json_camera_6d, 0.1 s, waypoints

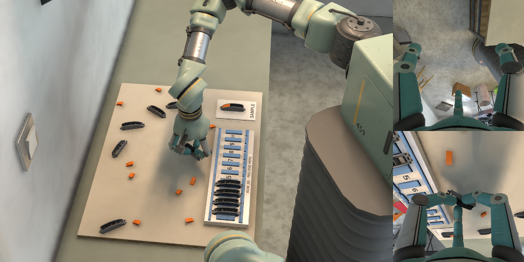R -6 55 1686, 6 66 75, -68 -52 52, 14, tips 0 -13 132, 15 7 133, -14 7 133. L 57 354 1066, 1 70 71, -31 -68 67, 142, tips 0 82 147, 71 -41 147, -71 -41 147. Base. Camera 2113, -1 -70 -71
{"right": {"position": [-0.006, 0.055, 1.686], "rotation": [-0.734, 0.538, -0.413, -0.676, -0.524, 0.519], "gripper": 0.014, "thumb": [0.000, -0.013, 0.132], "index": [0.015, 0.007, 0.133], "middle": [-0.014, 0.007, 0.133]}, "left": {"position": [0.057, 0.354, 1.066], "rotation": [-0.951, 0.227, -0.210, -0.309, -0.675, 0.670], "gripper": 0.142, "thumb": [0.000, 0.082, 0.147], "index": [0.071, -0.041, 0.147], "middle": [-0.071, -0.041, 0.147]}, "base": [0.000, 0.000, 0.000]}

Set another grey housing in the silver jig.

{"right": {"position": [0.018, 0.057, 1.663], "rotation": [-0.996, 0.092, -0.010, -0.071, -0.685, 0.725], "gripper": 0.000, "thumb": [0.000, -0.012, 0.131], "index": [0.009, 0.005, 0.129], "middle": [-0.007, 0.004, 0.130]}, "left": {"position": [0.057, 0.354, 1.065], "rotation": [-0.951, 0.226, -0.210, -0.309, -0.676, 0.669], "gripper": 0.142, "thumb": [0.000, 0.082, 0.147], "index": [0.071, -0.041, 0.147], "middle": [-0.071, -0.041, 0.147]}, "base": [0.000, 0.000, 0.001]}
